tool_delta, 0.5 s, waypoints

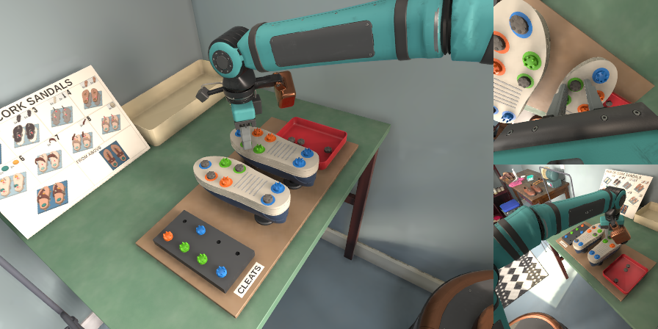R -52 491 630, 0 100 0, -15 0 99, 32. Camera 610, -7 67 74, 99 10 0

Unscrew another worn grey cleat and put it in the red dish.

R500500501500500500468
